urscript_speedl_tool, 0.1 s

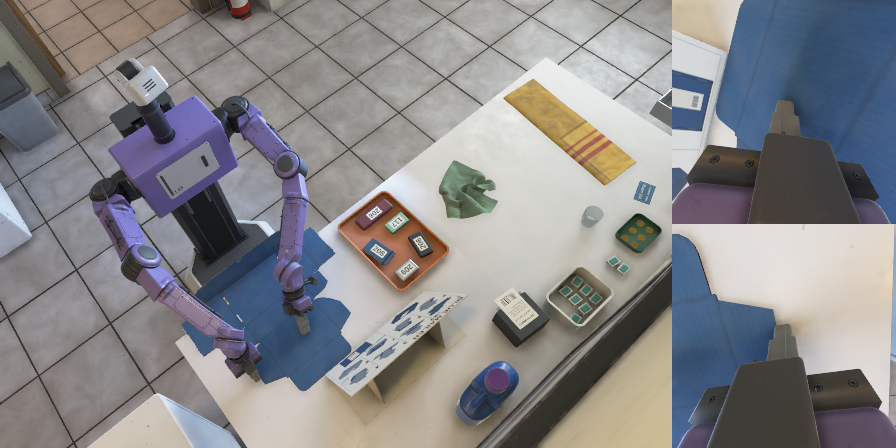R -382 1620 382, 18 94 -28, -77 -4 -63, 0. L -231 1618 527, 16 76 -63, -67 56 50, 0. Base. Camera 1637, -7 87 49, 100 8 0

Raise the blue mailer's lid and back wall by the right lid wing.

speedl(in_tool([0.008, 0.000, -0.024, 0.00, 0.00, 0.00]), a=5) # right
rq_move(255) # right
speedl(in_tool([0.000, 0.000, 0.000, 0.00, 0.00, 0.00]), a=5) # left
rq_move(255) # left
set_base([0.000, 0.000, 0.00])
